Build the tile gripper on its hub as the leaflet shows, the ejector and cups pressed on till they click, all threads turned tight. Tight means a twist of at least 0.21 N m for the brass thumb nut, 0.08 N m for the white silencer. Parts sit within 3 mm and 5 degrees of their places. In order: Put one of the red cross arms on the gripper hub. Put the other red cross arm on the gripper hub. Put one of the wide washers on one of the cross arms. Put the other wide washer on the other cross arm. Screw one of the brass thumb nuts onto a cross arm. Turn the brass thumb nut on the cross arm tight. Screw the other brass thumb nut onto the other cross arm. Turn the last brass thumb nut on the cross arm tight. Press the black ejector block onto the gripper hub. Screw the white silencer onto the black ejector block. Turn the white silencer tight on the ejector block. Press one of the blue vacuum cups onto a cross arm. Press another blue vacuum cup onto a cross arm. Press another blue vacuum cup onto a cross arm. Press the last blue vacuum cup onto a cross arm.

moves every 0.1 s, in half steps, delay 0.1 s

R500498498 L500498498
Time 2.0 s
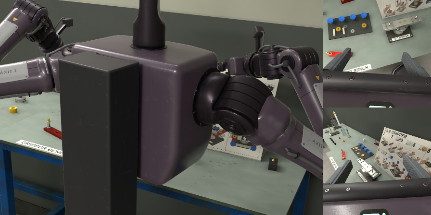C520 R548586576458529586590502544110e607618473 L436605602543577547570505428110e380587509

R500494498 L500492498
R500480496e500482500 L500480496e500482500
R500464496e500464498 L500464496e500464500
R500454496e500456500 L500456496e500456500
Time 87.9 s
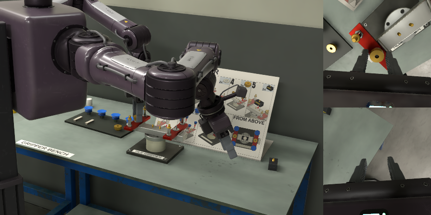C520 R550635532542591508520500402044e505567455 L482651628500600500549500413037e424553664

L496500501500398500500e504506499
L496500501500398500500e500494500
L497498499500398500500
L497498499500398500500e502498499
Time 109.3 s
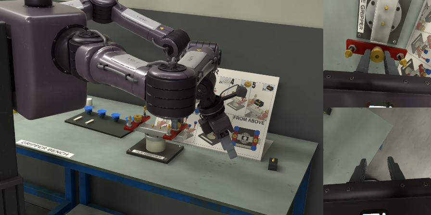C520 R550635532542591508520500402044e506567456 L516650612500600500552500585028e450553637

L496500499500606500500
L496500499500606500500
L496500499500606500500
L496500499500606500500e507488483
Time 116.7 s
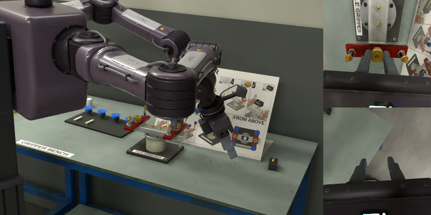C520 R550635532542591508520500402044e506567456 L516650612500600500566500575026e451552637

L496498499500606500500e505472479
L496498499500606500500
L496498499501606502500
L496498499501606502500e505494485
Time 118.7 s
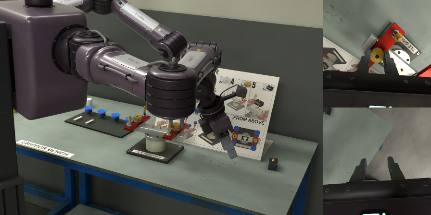C520 R550635532542591508520500402044e506567456 L516650612500600500400500504026e451543632

L496498499501608502500
L496498499500584500500
L496498499500538500500
hold
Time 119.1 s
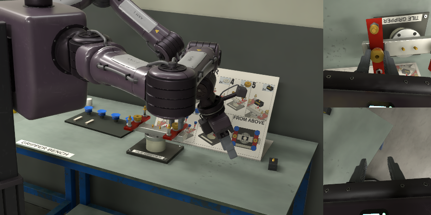C520 R550635532542591508520500402044e506567456 L516650612500600500424500565026e451539627

hold
L496498499501500502511
hold
hold
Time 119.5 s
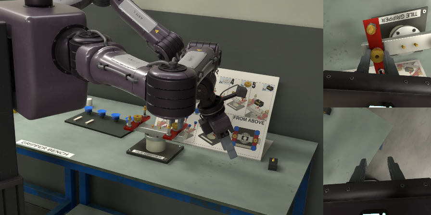C520 R550635532542591508520500402044e506567456 L516650612500600500425500566026e451539627

hold
L496498501
hold
L496498501500492500500
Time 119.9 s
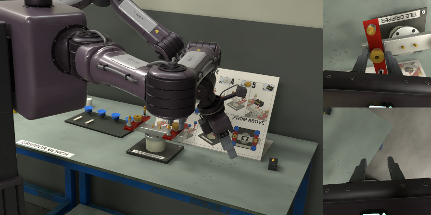C520 R550635532542591508520500402044e506567456 L515650611499600500425499566037e451539627

L498498501499454498500
L498498501499416498500
L496500501500398500500
L496500501500396500500
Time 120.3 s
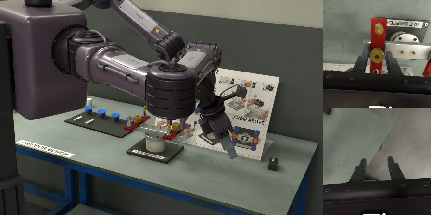C520 R550635532542591508520500402044e506567456 L516650612500600500404500529037e451543631

L498498501502396499500
L497498499502394499500
L496500499500394500500
L496498501500394500500
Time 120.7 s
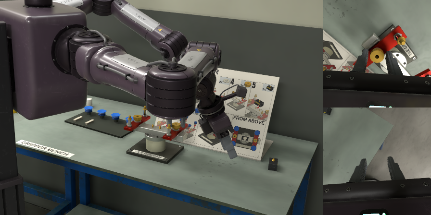C520 R550635532542591508520500402044e506567456 L516650611500600500413500451037e451550635

L496498499500396500500
L498498501501396497500
L498500501502394499500
L496500499500394500500e504518499
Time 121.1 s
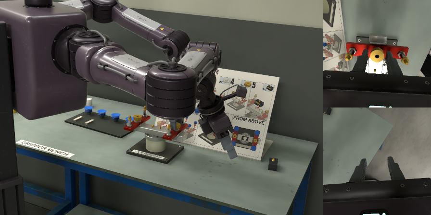C520 R550635532542591508520500402044e506567456 L516650612500600500475500403037e451556638

L496498499500394500500e501500497
L496498499502394499500e502498495
L497498499502396499500e502500495
L497498499499396498500e504504494
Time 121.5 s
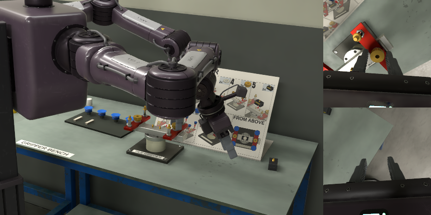C520 R550635532542591508520500402044e506567456 L515650611499600501552501415037e451556638

L498498501499394498500e503506497
L496500501500394500500e501502497
L496498501500394500500e504496492
L496498499500394500500e504504494
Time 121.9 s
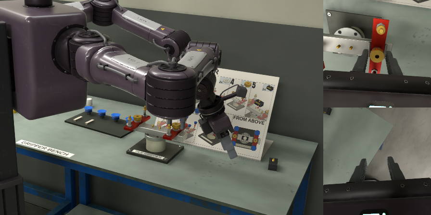C520 R550635532542591508520500402044e506567456 L516650612500600500598500479037e451556638

L496498499500394500500e504504494
L496500501500394500500e501502497
L498498501502396499500e501504497
L497498499502394499500e502500495
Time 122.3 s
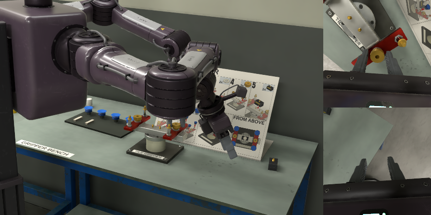C520 R550635532542591508519500402044e506567456 L516650612500600500583500555037e450557638

L496498499500394500500e504504494
L496498501500402500500e501500497
L496500501500440500500
L497498499500480500500
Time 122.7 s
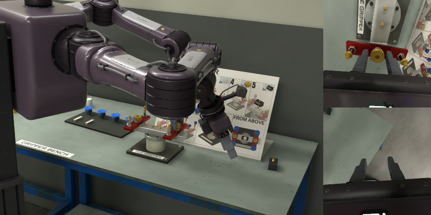C520 R550635532542591508520500402044e506567456 L516650612499600501524500597037e451557638

hold
L496498499499500498463
hold
L496498501500500500500
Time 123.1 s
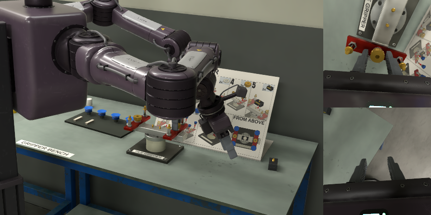C520 R550635532542591508520500402044e506567456 L515650611500600500521500598037e450557639

hold
hold
hold
L497500499500508500500
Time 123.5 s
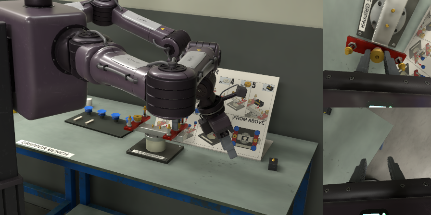C520 R550635532542591508520500402044e506567456 L515650612500600500521500598028e450557638

L497500499500546500500
L497500499500584500500e503476486
L497500499500602500500
L497500499500606500500
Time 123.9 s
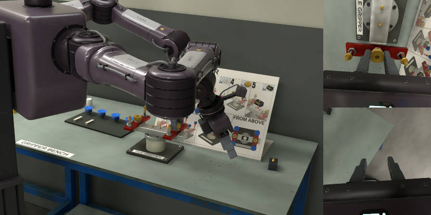C520 R550635532542591508520500402044e506567456 L515650612500600500560500580028e451553636

L497500499500606500500
L497500499500606500500e505470477
L496500499500606500500e503480484
L496500499500608500500e504498492
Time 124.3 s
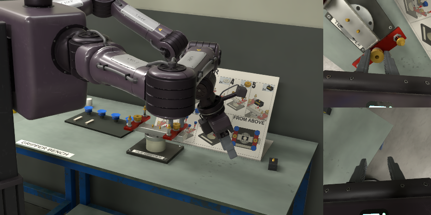C520 R550635532542591508520500402044e506567456 L516650612500600500599500512028e451547633

L496500499500606500500e502500495
L495500498500606500500e504500492
L495500498501606502500e504506494
L495500498501606502500e503506497
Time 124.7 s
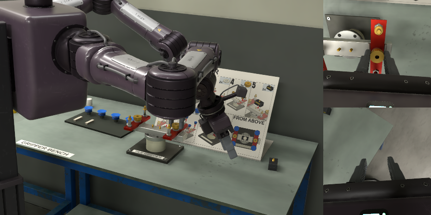C520 R550635532542591508520500402044e506567456 L516650612500600500577500436028e451546633

L496500499500606500500e503504497
L494500500501606502500e503506497
L494500500501606502500e504504494
L494500500501606502500e504504494
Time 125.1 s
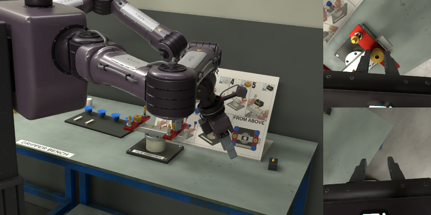C520 R550635532542591508520500402044e505567455 L516650612500600501508501400028e451546633

L494500500500606500500e503504497
L494500500498606501500e502500495
L494500500501606502500e504506494
L494500500501606502500e505510496
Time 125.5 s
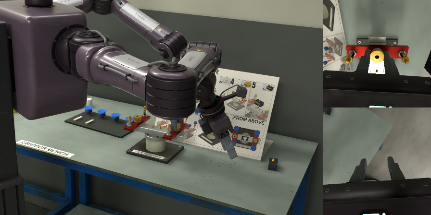C520 R550635532542591508519500402044e506567456 L516650611500600500433500426028e451546633

L494500502498606501500e503504497
L494500502498606501500e503504497
L494500502501606502500e505500490
L496500501501606502500
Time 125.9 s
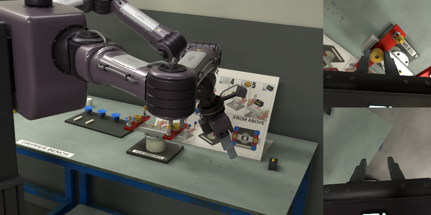C520 R550635532542591508520500402044e506567456 L516650611500600500400500497028e451546633

L496500501501606502500
L496500501500598500500
L496500501500562500500
hold
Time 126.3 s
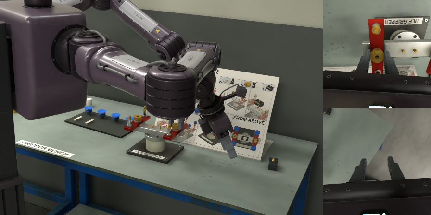C520 R550635532542591508520500402044e506567456 L516651611500600500424500565028e451541629

hold
hold
L496500501502500499510
L496500501502500499509
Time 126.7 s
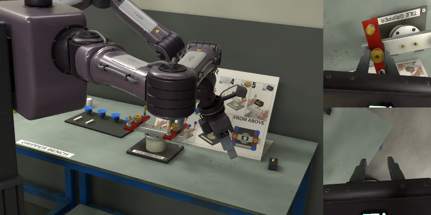C520 R550635532542591508520500402044e506567456 L516651611500600500427500568028e451540629

hold
hold
hold
hold
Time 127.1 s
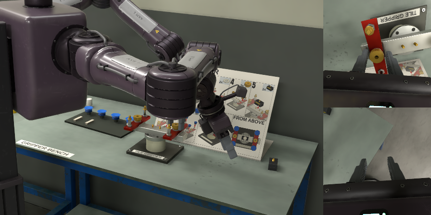C520 R550635532542591508520500402044e506567456 L515651612500600500427500568037e451541629

L497496499500474500500
L497496499500432500500
L498498501500404500500
L496500501500394500500
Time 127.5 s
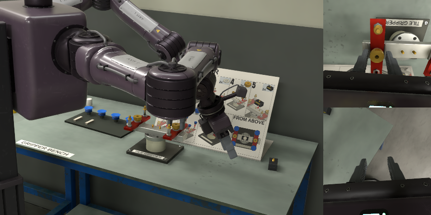C520 R550635532542591508520500402044e506567456 L516651611499600500405499531037e451544631

L496498501499392498500
L497498499499394498500
L498498501502394499500
L497500499502394499500
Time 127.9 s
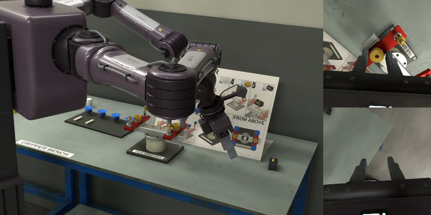C520 R550635532542591508520500402044e506567456 L516650612500600500412500452037e451551636

L496500499500394500500
L496498501500394500500
L496498501500394500500e503520501
L496500499499392498500e501512502
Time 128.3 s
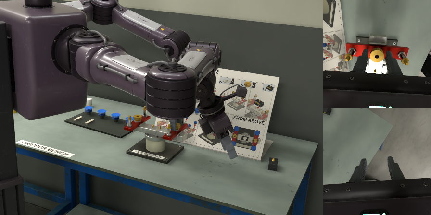C520 R550635532542591508519500402044e506567456 L516651612499600500474500403037e451556638

L497498499501392497500e503506497
L497498499500394500500e504504494
L498498501500394500500e506502492
L496500501500394500500e506502492
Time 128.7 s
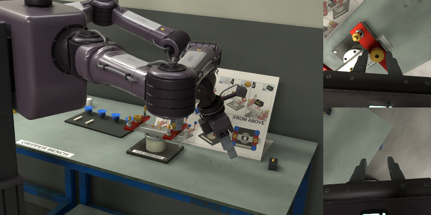C520 R550635532542591508520500402044e506566456 L516651611500600500553500415037e451557638

L496498501500394500500e502500495
L496498499502394499500e502500495
L496498499502392499500e502500495
L497498499499392498500e504502494
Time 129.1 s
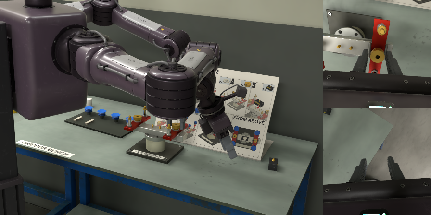C520 R550635532542591508520500402044e506567456 L515651611500600501598500480037e451557638

L498498501500392500500e503508497
L496498501500394500500e504504494
L496500499500394500500e502498495
L496498499500394500500e502498495
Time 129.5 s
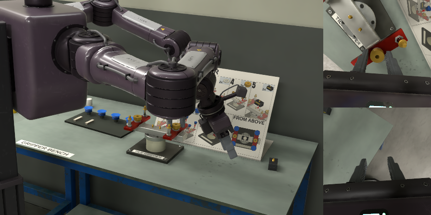C520 R550635532542591508520500402044e506566456 L516651612500600500582500558037e451557638

L496498499500394500500e501502497
L498498501502394499500e502500495
L498500501502416499500e504498492
L497498499500460500500
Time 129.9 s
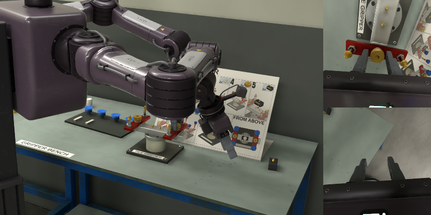C520 R550635532542591508520500402044e506567456 L516651612500600501521499598037e451556638

L496498499
hold
L496500501499500498463
hold
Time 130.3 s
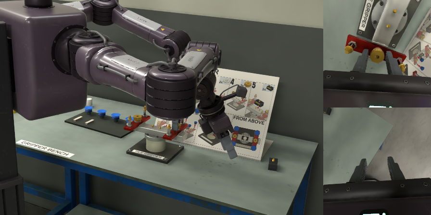C520 R550635532542591508520500402044e506567456 L516651612500600500517500599037e451556638

L496498499
hold
hold
hold
L496498499500524500500
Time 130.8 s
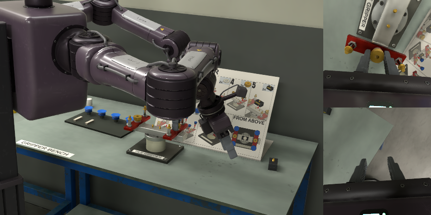C520 R550635532542591508520500402044e506567456 L516651612500600500517500599028e450556638

L496498499500568500500
L496498499500598500500e506472481
L496498499501606502500
L496498499501606502500
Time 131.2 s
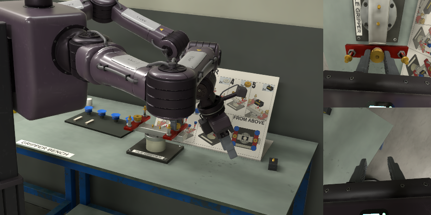C520 R550635532542591508520500402044e506567456 L516651612500600500565500576028e451551636

L496498499500606500500
L496498499500606500500
L496498499500606500500e505490485
L496498499500606500500e506500492
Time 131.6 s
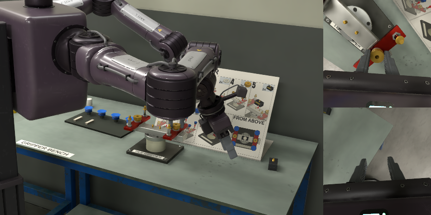C520 R550635532542591508519500402044e506567456 L516651612500600500600500506028e451546633

L496498499500606500500e504502494
L496498499501606502500e504506494
L496498499501606502500e505510496
L496498499501606502500e504506494
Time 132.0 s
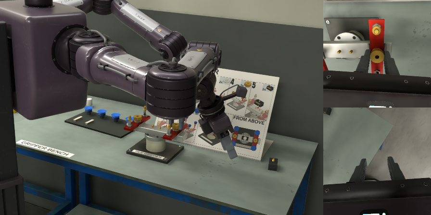C520 R550635532542591508520500402044e506567456 L516651612500600501573500432028e451547633

L496498499501606502500e504500492
L496498499501606502500e504500492
L494498500501606502500e502502495
L494498500500606500500e503506497
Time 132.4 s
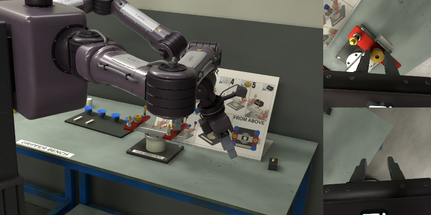C520 R550635532542591508520500402044e505567455 L516651612500600500501500400028e451546633

L494498500500606500500e505508496
L494498500501606502500e506502492
L494498500501606502500e505500490
L496498499500606500500e504504494
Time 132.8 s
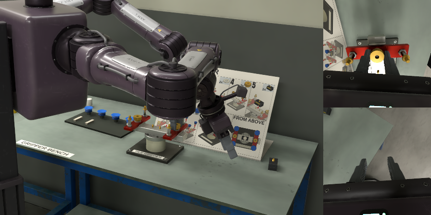C520 R550635532542591508520500402044e505567455 L516651611500600500428500430028e451546633

L496498499500606500500e504510499
L496498499501606502500
L496498499501606502500
L496498499500606500500
